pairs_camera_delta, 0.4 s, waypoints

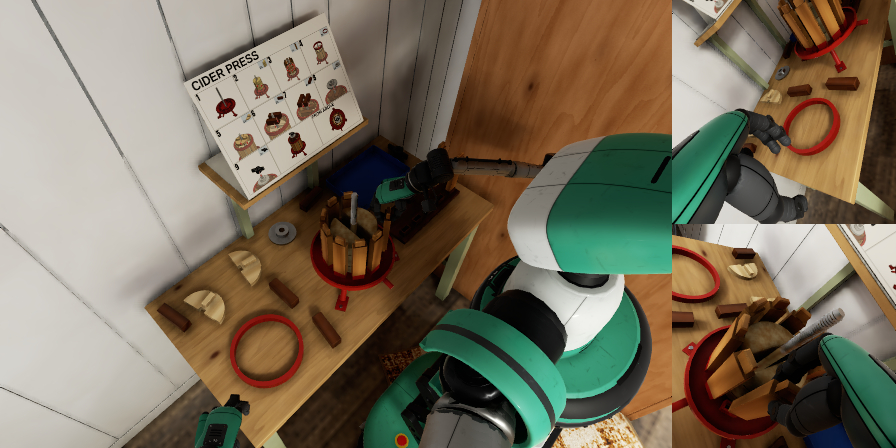R 137 -19 1118, 2 59 81, -99 -11 10, 13, tips 15 31 124, 23 58 126, 7 59 125, -10 43 55, -22 41 51. L -193 412 829, 1 50 86, -3 86 -50, 58, tips 15 -10 124, 24 -83 125, 6 -83 125, -10 -40 66, -21 -39 60. Base. Camera 1168, -1 -60 -80

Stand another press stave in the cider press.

R: position x=-5 y=+5 z=+8 rotation rx=-1.4 ry=+0.3 rz=+0.4 grip=-13 thumb thumb_x=+2 thumb_y=+17 thumb_z=-6 index index_x=-2 index_y=-10 index_z=-4 middle middle_x=-1 middle_y=-8 middle_z=-4 ring ring_x=+0 ring_y=+0 ring_z=+0 little little_x=+1 little_y=-1 little_z=+1 | L: position x=+0 y=+0 z=+0 grip=+1 thumb thumb_x=+0 thumb_y=+0 thumb_z=+0 index index_x=+0 index_y=+0 index_z=+0 middle middle_x=+0 middle_y=+0 middle_z=+0 ring ring_x=+0 ring_y=+0 ring_z=+0 little little_x=+0 little_y=+0 little_z=+0 | base forward=+0 left=+0 turn_left=+0.0
